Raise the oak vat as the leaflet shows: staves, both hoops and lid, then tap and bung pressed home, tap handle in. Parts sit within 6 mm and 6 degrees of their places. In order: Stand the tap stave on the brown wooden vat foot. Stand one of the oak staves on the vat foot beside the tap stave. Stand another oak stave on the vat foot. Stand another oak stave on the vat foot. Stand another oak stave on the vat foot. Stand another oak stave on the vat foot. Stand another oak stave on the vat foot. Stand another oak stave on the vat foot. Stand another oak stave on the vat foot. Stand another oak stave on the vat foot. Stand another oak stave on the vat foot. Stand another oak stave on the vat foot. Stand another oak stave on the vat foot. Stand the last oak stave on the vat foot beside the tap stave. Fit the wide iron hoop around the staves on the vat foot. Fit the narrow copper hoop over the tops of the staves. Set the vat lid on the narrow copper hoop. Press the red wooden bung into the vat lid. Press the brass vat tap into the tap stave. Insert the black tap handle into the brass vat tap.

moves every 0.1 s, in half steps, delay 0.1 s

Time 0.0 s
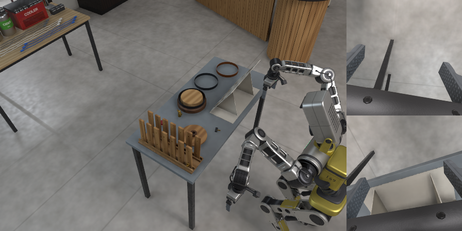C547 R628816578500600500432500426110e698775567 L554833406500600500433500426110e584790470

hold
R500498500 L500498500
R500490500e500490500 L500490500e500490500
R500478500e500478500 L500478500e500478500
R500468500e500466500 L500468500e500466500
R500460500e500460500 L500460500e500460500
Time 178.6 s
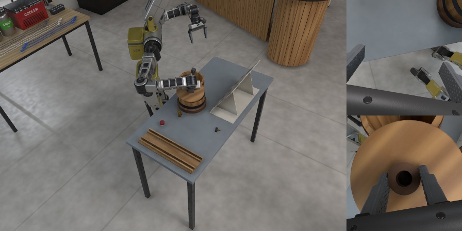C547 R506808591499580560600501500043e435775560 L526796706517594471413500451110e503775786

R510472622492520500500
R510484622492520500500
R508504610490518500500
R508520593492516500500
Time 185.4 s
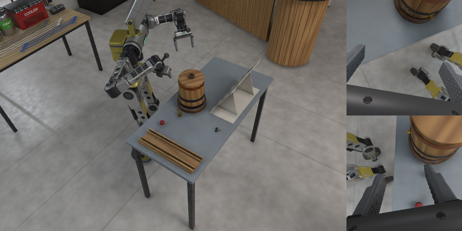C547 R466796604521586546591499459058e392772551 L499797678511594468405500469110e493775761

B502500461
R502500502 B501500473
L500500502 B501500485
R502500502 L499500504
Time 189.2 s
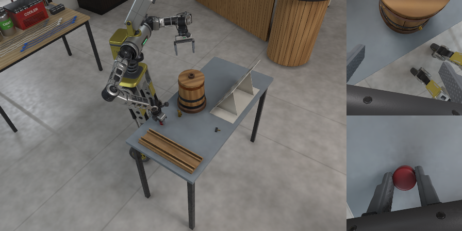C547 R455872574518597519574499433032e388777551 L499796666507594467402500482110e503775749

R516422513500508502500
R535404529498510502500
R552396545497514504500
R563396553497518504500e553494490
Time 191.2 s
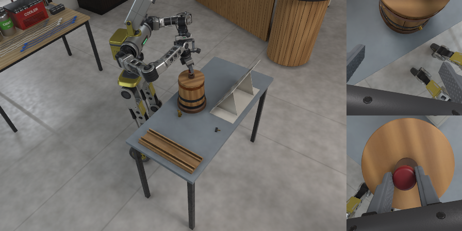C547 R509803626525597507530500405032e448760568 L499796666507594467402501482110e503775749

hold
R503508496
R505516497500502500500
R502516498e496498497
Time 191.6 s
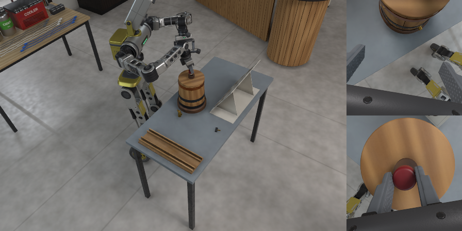C547 R509805625525597507531499405032e448760568 L499796666507594467402500482110e503775749

R500512500e496498497
R500510500
R500510500
hold
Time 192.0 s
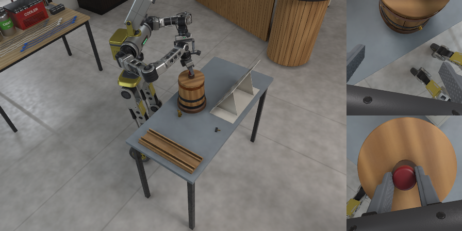C547 R509807625525597507530499405032e448760568 L499796666507594467402501482110e503775749

hold
hold
R500514498
R500520500
R500526500
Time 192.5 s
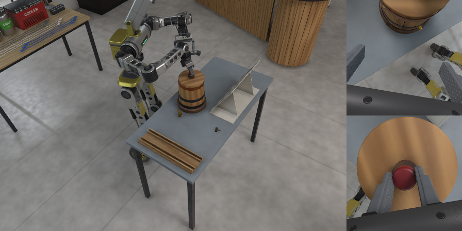C547 R509808625525597507530499405032e448760568 L499796666507594467402501482110e503775749

R500526500
R500528498
R500528498
hold
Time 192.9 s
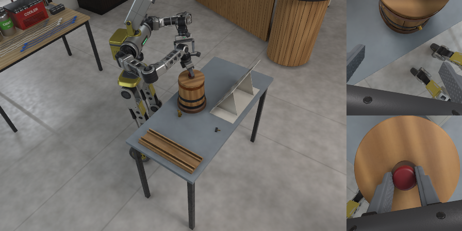C547 R509810625526596507530499405032e447762567 L499796666507594467402501482110e503775749

hold
R500516500
R500508500
R500500500
R500494500
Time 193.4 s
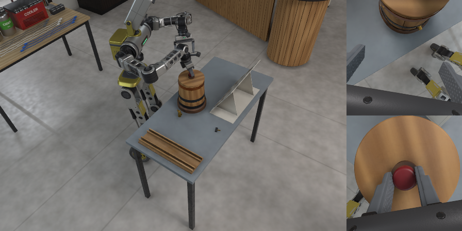C547 R509810625526596507530499405032e448762568 L499797666507594467402501482110e503775749

hold
R500494500
hold
hold
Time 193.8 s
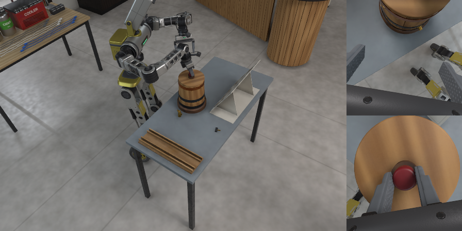C547 R509809625524597507530499405032e448761568 L499796666507594467402500482110e503775749

R500502500
R500506500
R498506500
R498506500502500500510
R498506500502500500504
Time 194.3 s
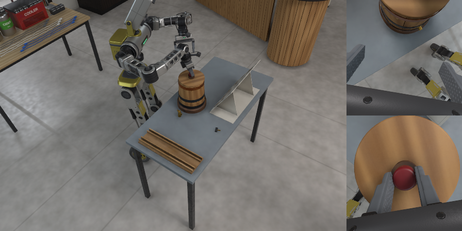C547 R509810625525597507530499405034e448762567 L499796666507594467402501482110e503775749

R500502500500500500504
R500500500
hold
hold
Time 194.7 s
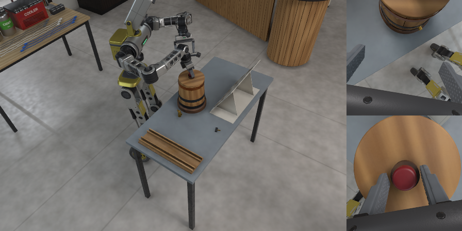C547 R509810625525597508530500405046e448762567 L499796666507594467402500482110e503775749

hold
R500490500
R498478498502502502500
R489464482509510508500
R478462457517520516500
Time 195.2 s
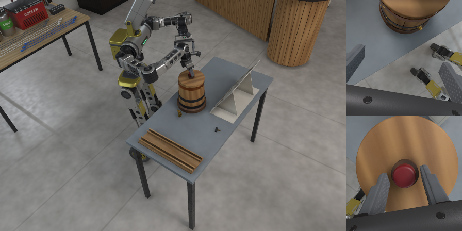C547 R508806624523597509527503404046e446761567 L499796666507594467402500482110e503775749

R464490425525532527500
R454524403531542539500
R452550396532548545500
R456564403529550547500
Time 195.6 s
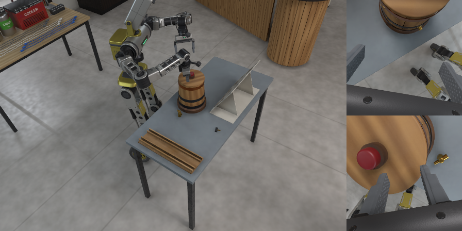C547 R501807608506597524500524403046e437764560 L499796666507594467402500482110e503775749

R463582421525548550500
R471600439520548551500e495534495
R483614462518546551500e516544509
R494620478516546552500e536554522
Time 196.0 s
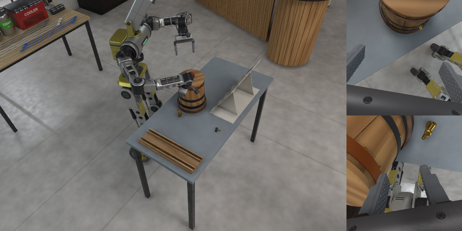C547 R493829591481587546450532420046e432775557 L499796666507594467402500482110e503775749

R494622480512544553500
R493614474510540553500
R488600479509536549500
R484590491505530544500
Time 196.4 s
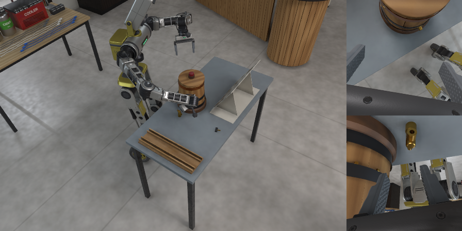C547 R491854587466571562419512442046e443789565 L499796666507594467402501482110e503775749

R483566503502520531500
R488540510501510516500
R492516509
hold
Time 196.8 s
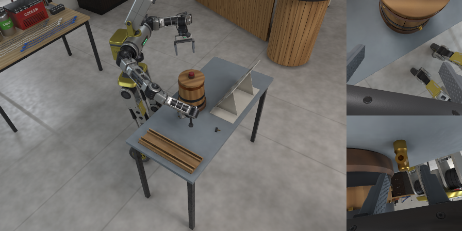C547 R488863588462564567413500450046e447796571 L499796666507594467402501482110e503775749

R500500500500500500500
hold
hold
R493518513500502500496
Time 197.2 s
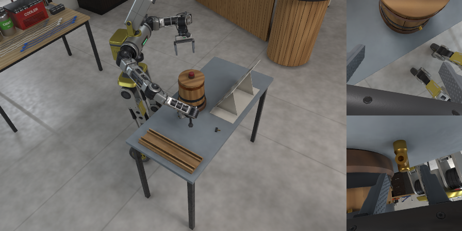C547 R488863589462564567413500450046e447797572 L499796666507594467402500482110e503775749

R487534526500502500490
R484540529500502500500
R487534526500502500496
R491522516
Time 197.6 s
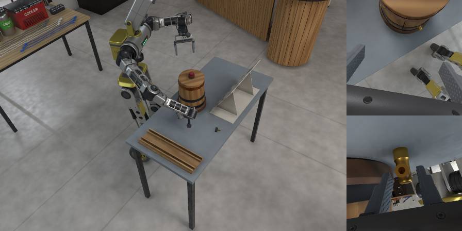C547 R485871594463564567412500452032e444800571 L499796666507594467402500482110e503775749

R494510509
hold
R500502500
hold
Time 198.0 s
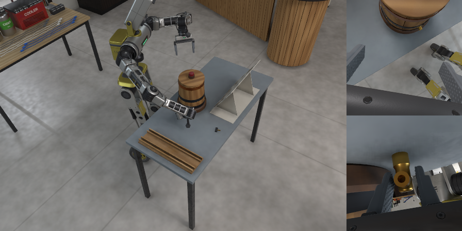C547 R485872595463564567412500452032e444801571 L499796666507594467402500482110e503775749

R500500500500498500468
hold
hold
hold
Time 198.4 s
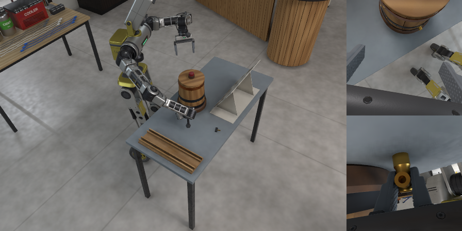C547 R485872595462564567413500451019e444801571 L499796666507594467402500482110e503775749

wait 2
R500490500
R500478500498500498500
R495462503492500488500
R488450508487498481500
R474456515485496474500
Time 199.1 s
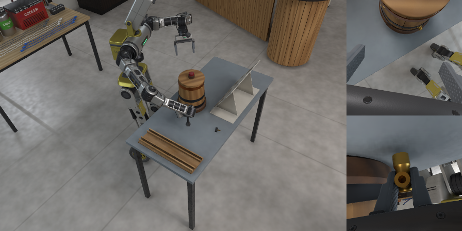C547 R484867596466569564413503451019e437794563 L499796666507594467402500482110e503775749

R462478527482496470500
R454492536478496467500
R452496545475494464500
R455504562469492459500
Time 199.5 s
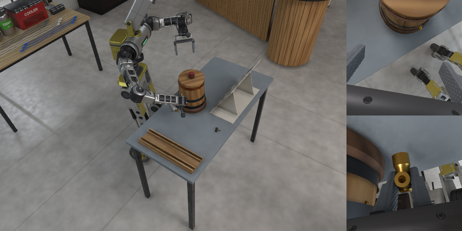C547 R476862602482584551416514447019e421786554 L499796666506594467402500482110e503775749

R460512578464492456500e476478489
R473510584464494458500e516488503
R487506585463494462500e553508519
R499504586458496463500e592530541
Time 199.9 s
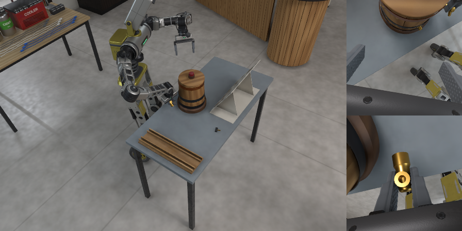C547 R469864618508596526425523437019e423784554 L499796666507594467402500482110e503775749

R509500587452498464500e628548573
R517494589450498465500e645562611
R521490586451500468500e639558640
R525488578451500472500
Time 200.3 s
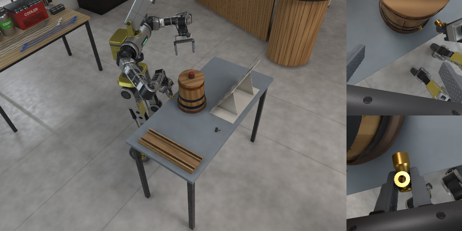C547 R470865634529596496432518429019e445792568 L499796666507594467402501482110e503775749

R536486566450500476500e592530661
R544484554451500478500e572498649
R538486526466500485500e546476597
R527492499483500494500e521474537
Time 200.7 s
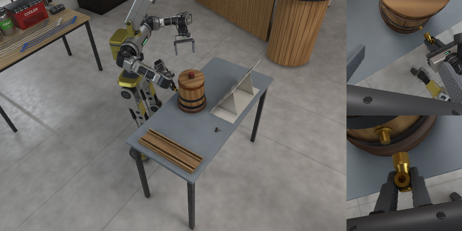C547 R478862649546581463434504425019e466798601 L499796666507594467402501482110e503775749

R515498489e507482504
hold
hold
hold
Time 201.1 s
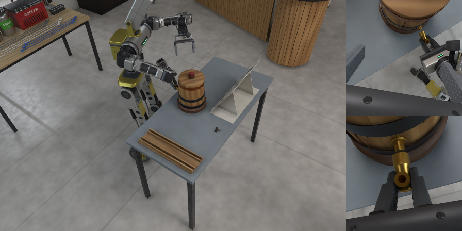C547 R481861648548577457434500425019e469794605 L499796666507594467402500482110e503775749

R498500498 L500486498502500500500
R501500496 L502476490506498501490
R501500496 L508480459511496504500
R503500496498500500500 L517496424515494505485
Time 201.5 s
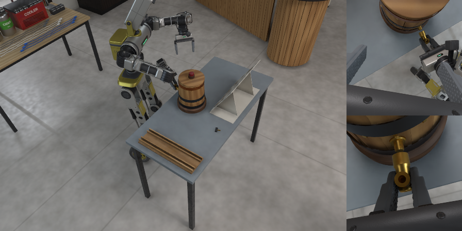C547 R481861648548577458434500425019e469794605 L500793664506595470402500481100e505772743

R505500495 L523518396519492506500e507462385
R505498495 L525536385523492507490e495464373
R505498497 L527544385524492505500e482478366
R503500496 L526548391522492504500
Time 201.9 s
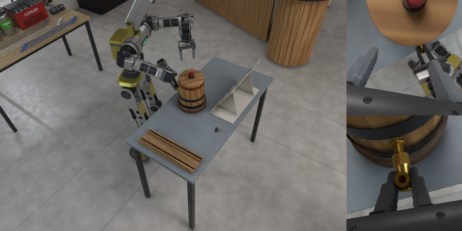C547 R482861647548576457434499425019e469794605 L504797645503598483403498476075e505766723

R505500497 L522560413518492502500
R505500497 L515572438516494501500
R505500495 L509564467510496502500
R507500495 L504542489504498501500
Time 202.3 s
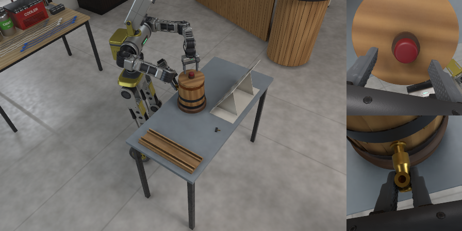C547 R483861647548576457434499425019e468793604 L508811625500600500404500470075e497768695

R507500495500500500500 L502522498
hold
hold
hold
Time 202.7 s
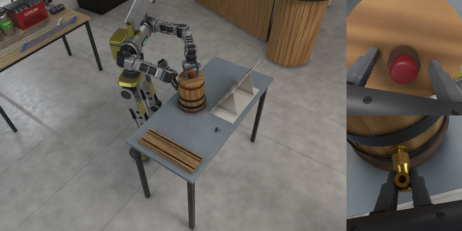C547 R484861646548576457434499425019e468793603 L508815625500600500405500470075e497769695

R502500498 L502506502
L504512503
R503500496 L502518502
R503500496 L502520500
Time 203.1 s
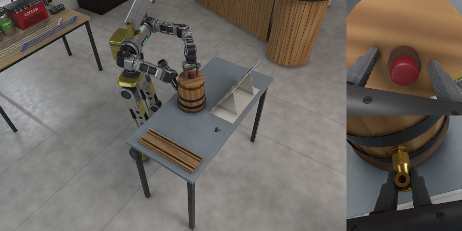C547 R484861646548577457434499425019e468793603 L509816625500600500405500470075e497770696

R505500497 L502526500500500500500
R505502495 L502532500
R507502493
R510500492
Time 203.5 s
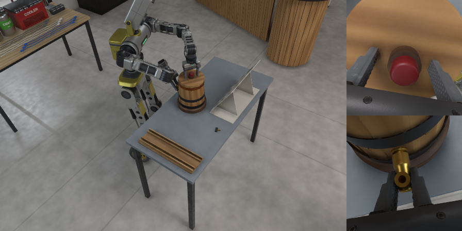C547 R484861645548576457434499425019e468792602 L509816625500600499405500470075e497770696

R512500490
R515500489
R517502487
hold
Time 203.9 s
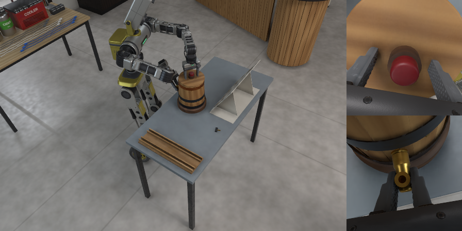C547 R485861645547577458435499424019e468792601 L509816625500600499405500470075e497770696

R517502487
R515502489
R510502492
R505502497
R500502502
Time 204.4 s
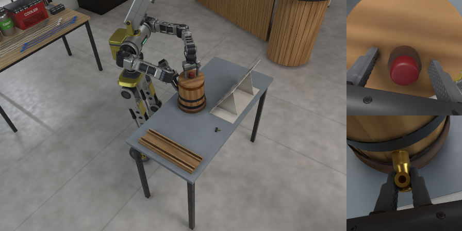C547 R485861645548577458434499425019e468792601 L509816625500600499405500470075e497770696

R495502503 L502534500
R495502505
R493502507
hold
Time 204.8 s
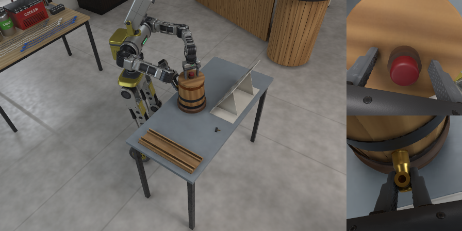C547 R485861645548576457434499425019e468793602 L509816625500600499405500470075e497770696

hold
R497502504 L502526500
R500502500 L502518500
L502508500
L502496500
R500502500 L502480500
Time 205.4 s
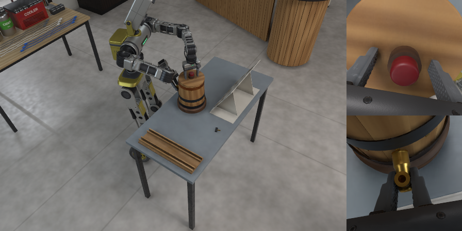C547 R485861645548576457434499425019e468793602 L509816625500600500405500470075e497770696

L500466500
L500476500
L500492500
hold
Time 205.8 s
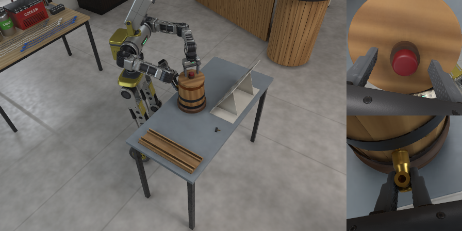C547 R485861645548576457434499425019e468793602 L509811625500600500405500470075e497767695

hold
R500502500502500500510
R500502500502500500504
R500502500500500500506
hold
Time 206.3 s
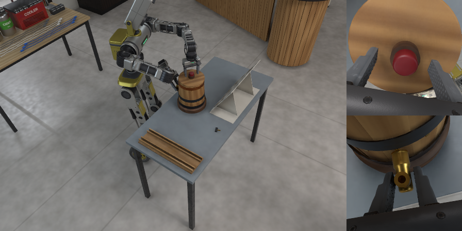C547 R485861645548577457434500425023e468793602 L509811625500600500405500470075e497767695

hold
hold
R500498500 L500500500
R495492503 L500492500
R490482508500498502500 L500478502
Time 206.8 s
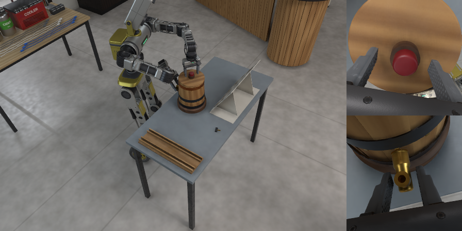C547 R485860645548576457434499425035e468793602 L509811625500600500405500470075e497767695

R482460517500492508500e514460509 L501456506
R476438520502484519500e516434501 L505438515
R475414513505466534500e503416464 L514438550e516462544
R477398502509448549503 L522450584e528456583
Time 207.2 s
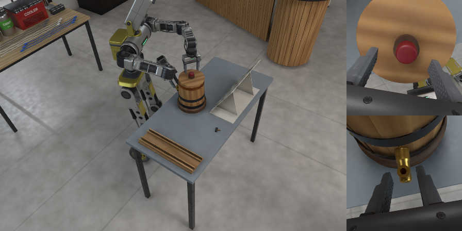C547 R481852648546580461439496421035e470785603 L509802627500600500405500470075e497763696

R480392486512438551500 L526468605e530462606
R482394470515436546503 L526480611e523468611
R485410444517434538500 L526486611e515482607
R491428423516434532503 L527484609
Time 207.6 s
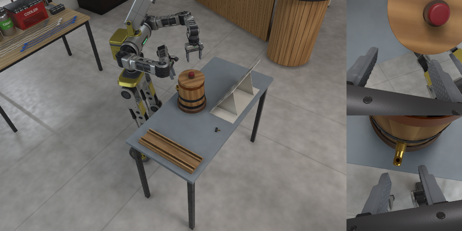C547 R477830646527595484480489403041e462766583 L515794647501600499405500470075e502755717

R504448409516434524500 L528486606e499490598
R517462404517434518504 L526488603e489480596
R532466400514432511500 L523502597
R548464402513430505503 L522518584
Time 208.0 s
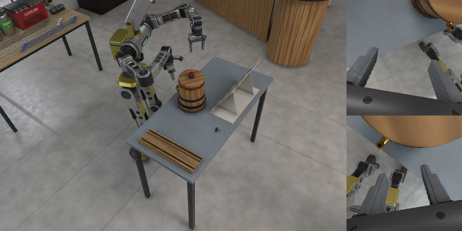C547 R478817624510599508536504407048e433765558 L521791672501600499405500470075e502752743

R566468403509428498500 L515530556
R578476408506428491503 L507530526
R585496411501428484500 L503520507
R588518416494428478503 L500508500
